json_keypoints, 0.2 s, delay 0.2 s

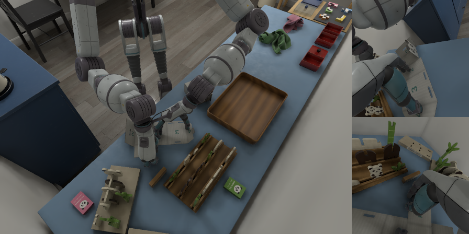R 740 -69 823, -16 16 -97, 91 -35 -21, 13, tips 21 41 153, 30 74 155, 6 74 154. L 642 34 821, 24 -2 -97, -2 100 -3, 115, tips 24 10 151, 30 -121 156, 6 -130 154. Base. Camera 1099 -62 1631, -54 13 -83, 23 97 0
{"right": {"points": [760.2, -88.7, 939.4, 725.4, -63.8, 826.2, 755.5, -75.2, 819.2], "thumb": [21.5, 40.9, 152.8], "index": [29.6, 74.5, 154.5], "middle": [6.2, 74.0, 153.9]}, "left": {"points": [612.8, 36.3, 937.1, 640.2, 101.6, 819.0, 643.5, -33.5, 822.4], "thumb": [23.6, 9.9, 151.3], "index": [29.7, -120.9, 155.7], "middle": [5.7, -130.4, 154.4]}, "base": [0.0, 0.0, 0.000]}

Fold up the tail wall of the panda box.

{"right": {"points": [747.6, -86.6, 938.2, 712.7, -61.6, 825.0, 743.0, -73.0, 817.9], "thumb": [21.4, 40.1, 153.0], "index": [29.6, 74.6, 154.6], "middle": [5.2, 75.0, 154.9]}, "left": {"points": [613.0, 37.1, 929.0, 640.2, 102.1, 811.3, 643.7, -30.6, 813.7], "thumb": [26.4, 9.5, 151.5], "index": [30.5, -116.7, 156.6], "middle": [5.7, -130.6, 154.4]}}
